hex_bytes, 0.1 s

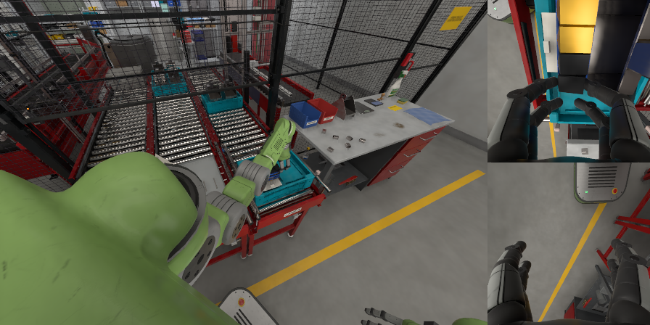R 433 689 -45, 0 100 0, -73 0 68, 126, tips 18 -74 147, 18 74 147, -18 74 147, -18 -74 147. L 198 659 608, 8 100 2, -37 1 93, 31, tips 18 23 146, 18 -24 147, -18 -17 144, -18 17 145. Base. Head 43 46. Camera 887, 0 72 70, 100 0 0

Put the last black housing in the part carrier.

800800800800800800000800800800800800800800800800800800800800800800800800800C2980081A8018007DA80D8007ED802800813802800800800800800
